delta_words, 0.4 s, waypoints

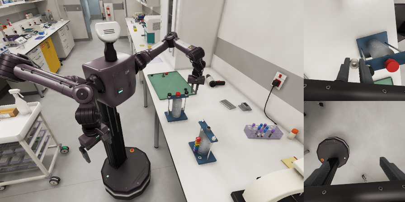R -240 587 434, 0 100 0, -57 0 -82, 110. L 299 617 958, 0 100 1, -98 -1 18, 19. Base. Camera 901, -1 59 81, 100 1 0

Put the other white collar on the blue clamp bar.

R away 1 tipaway 0 L away 1 cw 1 close 6 B546436428
